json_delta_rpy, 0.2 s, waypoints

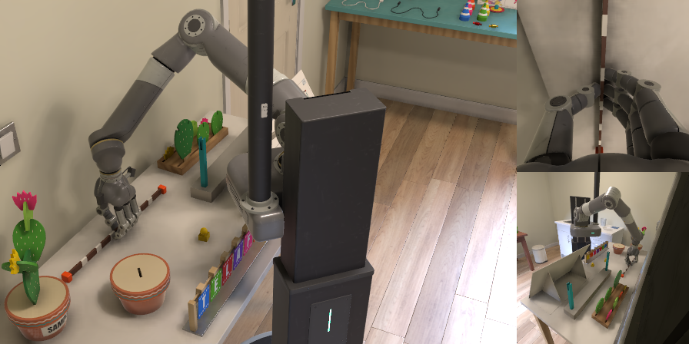R 332 457 825, 0 0 -100, -72 -69 0, 0, tips 0 -15 176, 30 9 178, 0 9 178, -30 10 177. Base. Camera -1173 540 2001, 78 -27 -56, -32 -95 1

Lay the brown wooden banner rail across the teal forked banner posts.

{"arm": {"position": {"x": 0.0, "y": 0.1, "z": 0.0}, "rotation": {"roll": 0.1, "pitch": 0.0, "yaw": 0.1}, "thumb": {"thumb_x": 0.0, "thumb_y": 19.7, "thumb_z": -9.5}, "index": {"index_x": 0.0, "index_y": -10.7, "index_z": -4.5}, "middle": {"middle_x": 0.0, "middle_y": -11.0, "middle_z": -4.0}, "ring": {"ring_x": 0.0, "ring_y": -8.3, "ring_z": -3.8}}}
